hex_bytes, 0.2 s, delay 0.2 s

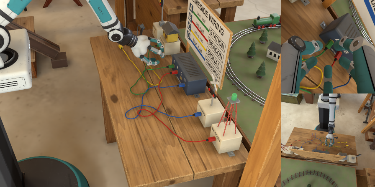R 77 893 1323, 75 63 21, 25 2 -97, 44, tips 0 -30 147, 29 -9 146, 18 24 147, -18 24 147, -29 -10 147. Base. Camera 997, 0 65 76, 100 0 0

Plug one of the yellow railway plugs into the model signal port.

7ED6797B690F70E67DB82800800800800800800800800800800800800800800800800800800
